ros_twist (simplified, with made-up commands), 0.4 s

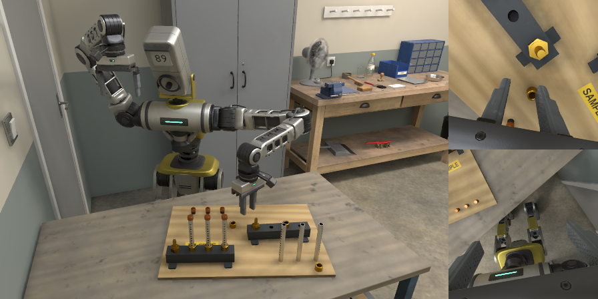R 324 -108 473, 0 0 -100, 0 -100 0, 110. L 398 332 102, 0 1 -100, 77 -64 0, 34. Base. Camera 1322 394 770, -89 -14 -43, -15 99 -1

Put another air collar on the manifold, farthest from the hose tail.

right_twist: {linear: {x: 0.000, y: 0.000, z: 0.000}, angular: {x: 0.00, y: 0.00, z: 0.00}}
right_gripper: {position: 0.110}
left_twist: {linear: {x: -0.012, y: -0.109, z: -0.095}, angular: {x: 0.00, y: 0.01, z: 0.00}}
left_gripper: {position: 0.034}
cmd_vel: {linear: {x: 0.000, y: 0.000}, angular: {z: 0.000}}
